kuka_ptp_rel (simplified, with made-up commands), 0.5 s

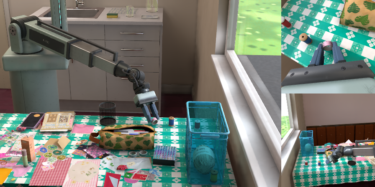R joints -51 80 122 121 -28 -41 -139, 645 635 32, 64 30 -71, 42 -91 0, 28. Camera 2239 443 828, -92 8 -39, 8 100 0

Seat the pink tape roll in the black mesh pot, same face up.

PTP_REL {A1 -1.23, A2 -4.78, A3 -9.1, A4 -9.1, A5 -27.68, A6 11.52, A7 25.91}
GRIP(25.8)
